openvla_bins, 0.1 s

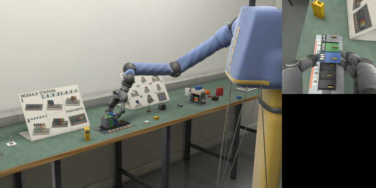R -183 143 2487, -39 92 -8, -66 -22 72, 51, tips 0 -36 175, 15 37 178, -15 37 177. Base. Camera 853, 1 -97 -25

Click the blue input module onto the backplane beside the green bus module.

128 132 129 128 128 128 60 128 128 128 128 128 128 128 128 128 128 128 128
